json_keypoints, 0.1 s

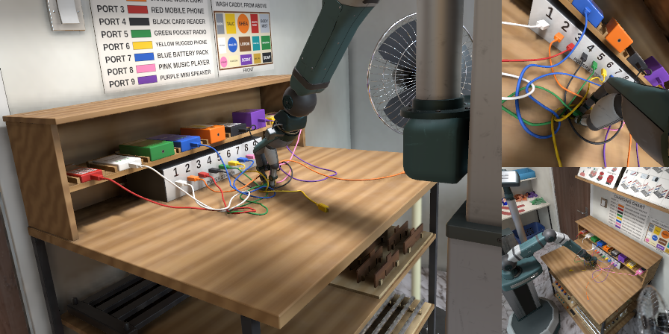R 216 657 797, 0 0 -100, 26 97 0, 0, tips 15 36 125, 17 56 126, 7 44 66. Base. Camera -647 7 1117, 75 61 -25, 61 -79 -8
{"arm": {"points": [216.8, 656.9, 917.1, 213.6, 647.3, 797.1, 218.8, 666.6, 797.1], "thumb": [15.2, 36.3, 124.6], "index": [16.9, 56.1, 125.8], "middle": [6.5, 44.0, 65.7]}, "base": [0.0, 0.0, 0.000]}

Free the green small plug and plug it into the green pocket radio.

{"arm": {"points": [213.1, 658.6, 922.4, 210.1, 649.0, 802.4, 215.2, 668.3, 802.4], "thumb": [16.2, 51.6, 119.3], "index": [18.9, 41.3, 120.2], "middle": [6.5, 44.0, 63.0]}, "base": [0.1, 0.0, 0.000]}
